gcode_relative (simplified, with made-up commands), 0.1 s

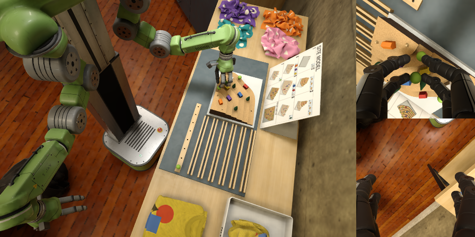R 268 -549 222, 0 0 -100, 54 84 0, 126, tips 18 -74 147, 18 74 147, -18 74 147, -18 -74 147. L 466 303 143, 21 -19 -96, -68 68 -29, 17, tips 19 17 146, 18 -17 146, -18 -17 146, -18 17 147. Base. Camera 608 -349 1028, -22 37 -90, 84 55 1

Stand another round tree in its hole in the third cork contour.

T2 G91 G1 X-9.4 Y14.1 Z-8.0 A-0.2 B0.2 C-2.5 S17.4
